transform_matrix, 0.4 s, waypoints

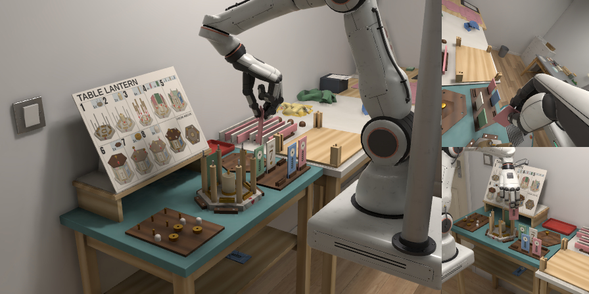R 503 -113 255, 0 -1 -100, -71 -70 1, 0, tips 21 54 176, 33 75 178, 8 75 178, -13 58 85, -28 56 78. Base. Camera -338 1160 720, 58 -73 -35, -79 -61 -3
matrix: 0.704 -0.710 0.004 0.503 -0.710 -0.704 -0.012 -0.113 0.011 0.005 -1.000 0.255; gripper: 0.000; thumb: 0.021 0.054 0.176; index: 0.033 0.075 0.178; middle: 0.008 0.075 0.178; ring: -0.013 0.058 0.085; little: -0.028 0.056 0.078
base: 0.000 0.000 0.000

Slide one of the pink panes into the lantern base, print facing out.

matrix: 0.956 -0.293 0.013 0.531 -0.292 -0.956 -0.023 -0.089 0.019 0.018 -1.000 0.272; thumb: 0.023 0.063 0.173; index: 0.032 0.071 0.177; middle: 0.008 0.070 0.176; ring: -0.014 0.058 0.084; little: -0.027 0.056 0.078
